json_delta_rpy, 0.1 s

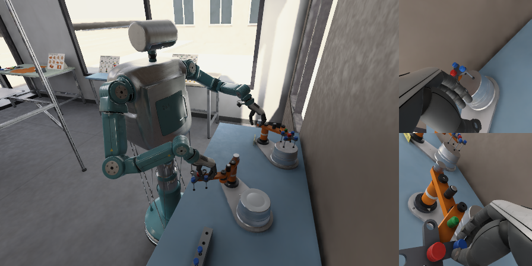R 405 -123 207, 0 0 -100, 76 65 0, 13, tips 15 30 124, 21 58 125, 4 57 125. L 450 390 254, 0 0 -100, -98 -21 0, 31, tips 15 -24 124, 22 -70 126, 4 -70 125. Base. Camera 761 -677 852, -49 70 -53, 83 56 -3

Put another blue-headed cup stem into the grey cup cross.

{"right": {"position": {"x": -0.1, "y": 0.2, "z": -0.5}, "grip": 0.00, "thumb": {"thumb_x": 0.6, "thumb_y": -1.7, "thumb_z": 0.6}, "index": {"index_x": 0.2, "index_y": 1.5, "index_z": 0.5}}, "left": {"grip": 0.33}}
